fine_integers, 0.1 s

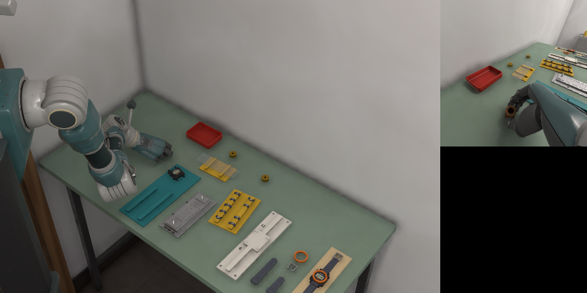R 495 -336 830, 48 -21 -85, -42 -91 -1, 17, tips 14 31 124, 24 64 126, 6 63 125, -10 40 62, -21 39 56. Base. Camera -1029 -466 2241, 73 -3 -68, -6 -100 -2
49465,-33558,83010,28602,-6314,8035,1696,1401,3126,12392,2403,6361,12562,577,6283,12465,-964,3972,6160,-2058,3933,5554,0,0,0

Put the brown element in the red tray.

50547,-35515,84734,28763,-5936,8060,221,1614,4188,12122,2276,5520,12276,562,5913,12332,-964,3972,5861,-2068,3931,5418,-12,-1,-1
